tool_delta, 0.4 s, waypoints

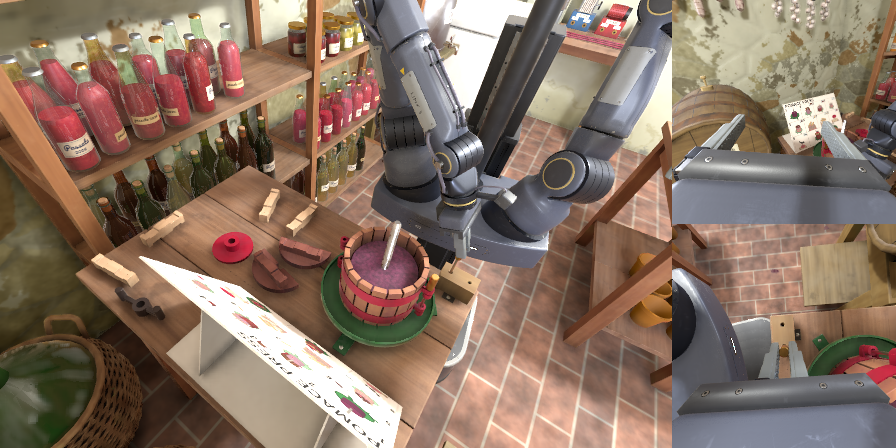R 317 544 468, 32 92 -21, -57 1 -82, 13. L 518 239 323, -87 7 -48, -47 14 87, 110. Base. Camera 1439, 5 72 69, 100 -7 0

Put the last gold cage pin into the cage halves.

R514501465499500500487 L500500500
